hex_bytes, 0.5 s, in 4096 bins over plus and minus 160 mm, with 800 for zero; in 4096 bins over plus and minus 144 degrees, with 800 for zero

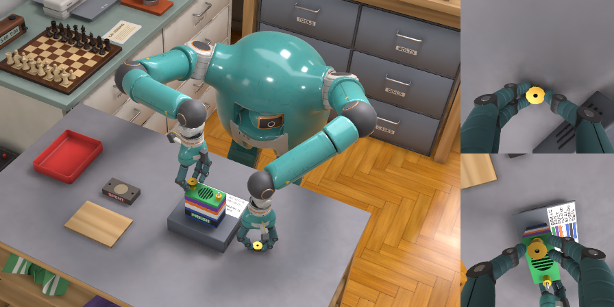R -61 1199 1170, 0 100 -1, 60 0 80, 31, tips 0 -25 146, 12 23 147, -12 23 146. L 118 1349 1079, 1 100 0, -99 1 -14, 17, tips 0 17 145, 12 -18 147, -12 -17 146. Base. Camera 1366, 2 68 73, 100 -3 0

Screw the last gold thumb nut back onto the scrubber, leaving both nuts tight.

8018038007FF80250EDDA8008417FC8007AA80180077B801800800800800800800FBC800800800800800800800800800800800800
